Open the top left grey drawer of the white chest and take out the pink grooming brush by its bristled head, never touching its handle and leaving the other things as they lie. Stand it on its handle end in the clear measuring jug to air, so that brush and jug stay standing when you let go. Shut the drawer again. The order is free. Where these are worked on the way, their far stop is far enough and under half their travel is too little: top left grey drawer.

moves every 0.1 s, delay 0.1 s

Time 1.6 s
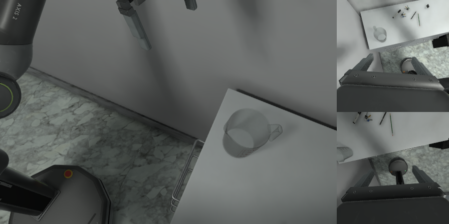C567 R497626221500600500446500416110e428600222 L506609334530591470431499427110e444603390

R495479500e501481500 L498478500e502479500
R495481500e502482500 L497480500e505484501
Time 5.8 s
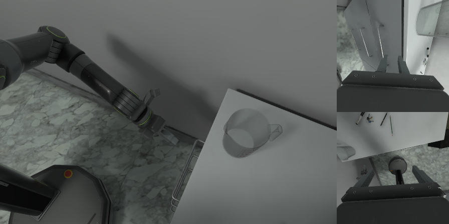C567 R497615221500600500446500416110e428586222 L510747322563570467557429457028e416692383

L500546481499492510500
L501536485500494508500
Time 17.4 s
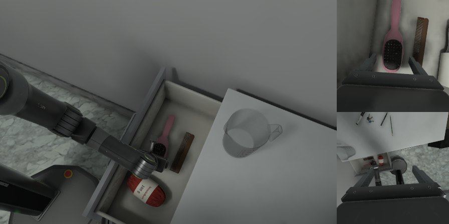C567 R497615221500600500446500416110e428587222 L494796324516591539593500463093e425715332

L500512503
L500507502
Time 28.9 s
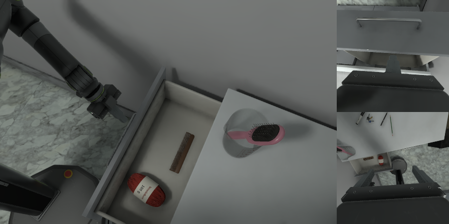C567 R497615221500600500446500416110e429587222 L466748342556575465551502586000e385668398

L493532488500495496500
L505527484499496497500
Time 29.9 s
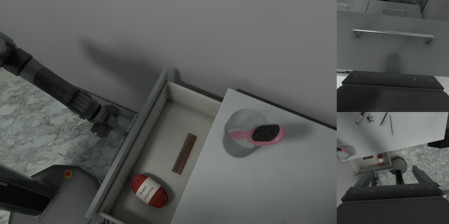C567 R495614222500600500446500416110e429587222 L470764333563571470543500590000e379691379

R501501499 L536498482
L538497481
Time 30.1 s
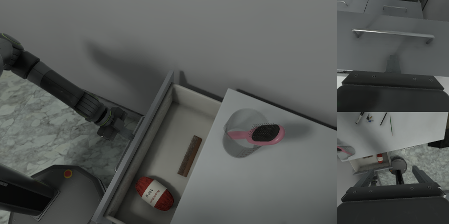C567 R496615221500600500446500416110e429588222 L476765331563572470544500590000e384694378

L538497481
R497499499 L539497481
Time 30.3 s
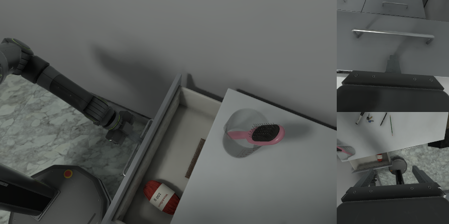C567 R496615221500600500446500416110e429588222 L484765327563572470543500590000e390697376

L539496480
L540496480
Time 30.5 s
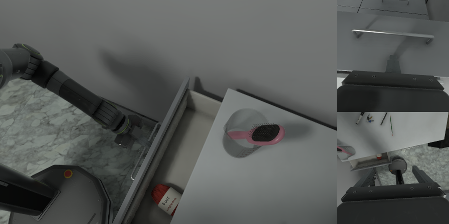C567 R496615221500600500446500416110e429588222 L492765323563572470543500590000e397701373

L541496480499500498500
L541496480
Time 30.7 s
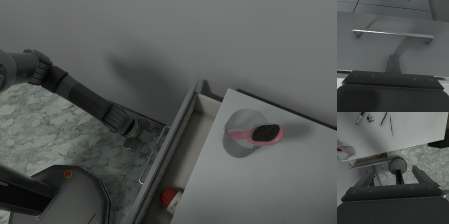C567 R496615221500600500446500416110e429587222 L499765320563572470543500590000e404703370

L539496480
L537496481
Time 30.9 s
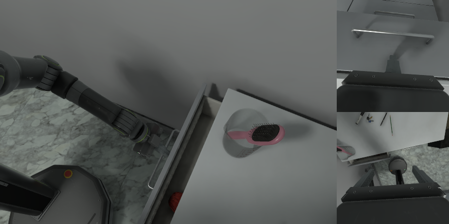C567 R496615221500600500446500416110e428587222 L508765316563572470543500590000e411706366

L533496483
L528496485
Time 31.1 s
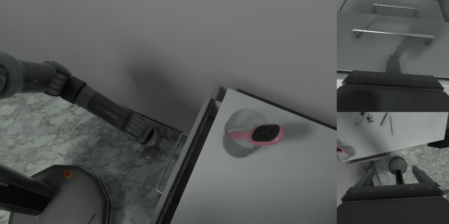C567 R496615221500600500446500416110e428587222 L515765312563572470543500590000e418707362

L523496487
L520496489
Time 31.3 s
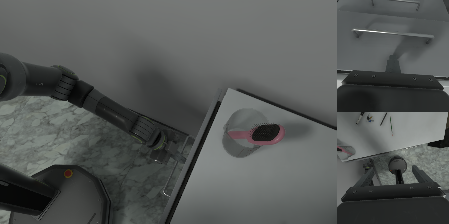C567 R497615221500600500446500416110e428587222 L521765309563572470543500590000e423708359

L517496490
L514496491
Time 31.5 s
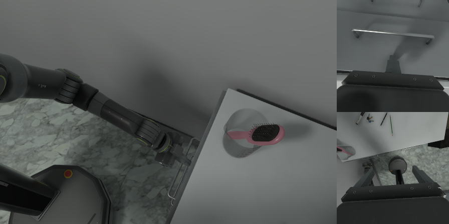C567 R497615221500600500446500416110e428587222 L524765308563572470543500590000e426708356

L511496493
L507496495
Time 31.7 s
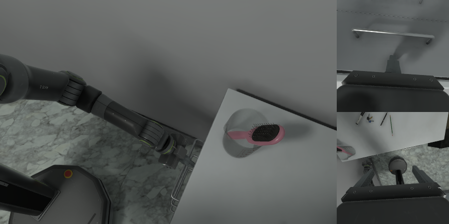C567 R497615221500600500446500416110e428587222 L527765306563571470543500590000e428708355

hold
hold
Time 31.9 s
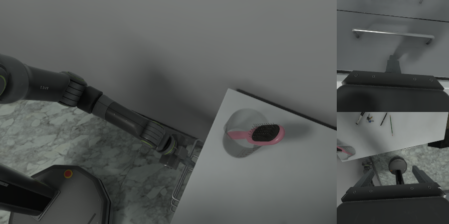C567 R496614221500600500446500416110e428587222 L527765306563572470543500590000e429708354

hold
hold
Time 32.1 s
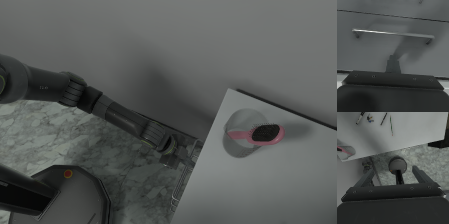C567 R496614221500600500446500416110e428587222 L527765306563572470543500590000e429708354

hold
hold
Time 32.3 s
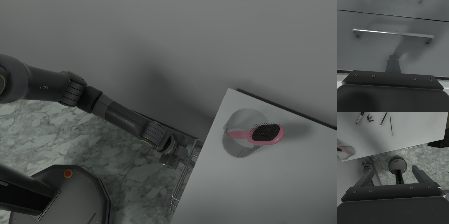C567 R496615221500600500446500416110e428587222 L527765306563572470543500590000e429708354

L506496496499500498540
L501493498499500498540
